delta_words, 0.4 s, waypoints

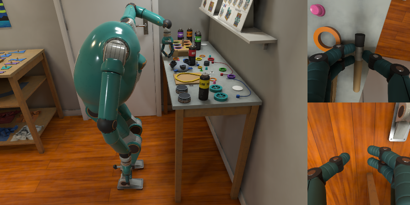R -207 1121 943, -1 100 -1, -3 1 100, 30, tips 0 -24 145, 12 23 147, -12 23 147. L 88 575 1702, 2 100 -2, -99 1 -17, 9, tips 0 13 145, 12 -13 146, -12 -13 146. Base. Camera 1435, -2 51 86, 100 4 0

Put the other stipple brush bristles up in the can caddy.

R right 0 close 1t500500500i500500500m500500500 L right 61 up 120 near 9 tipnear 18 ccw 15 tipright 12 close 9t500473484i500523489m500522489 B500500500
